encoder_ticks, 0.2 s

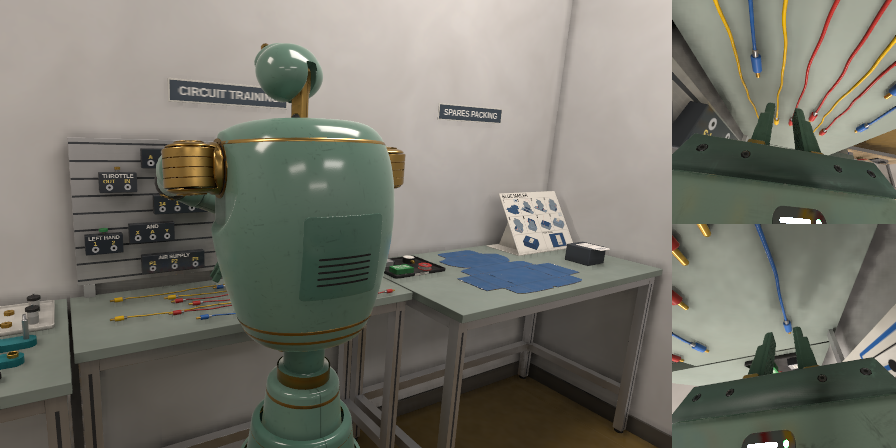R joints 96 35 -131 81 -131 86 -61, 511 -385 50, 1 -51 -86, 100 1 0, 26. L joints 87 0 -115 74 -142 113 -51, 468 73 61, 9 50 -86, -99 9 -5, 26. Torso joints 354. Base. Camera -887 466 523, 84 -51 -20, -51 -86 5
3142,2452,554,2967,559,3027,1351,26,3033,2045,741,2895,436,3330,1463,26,354,0,0,2048

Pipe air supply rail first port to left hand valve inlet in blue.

3148,2474,549,2956,561,3011,1323,26,3029,1985,736,2798,444,3295,1427,26,353,0,0,2048
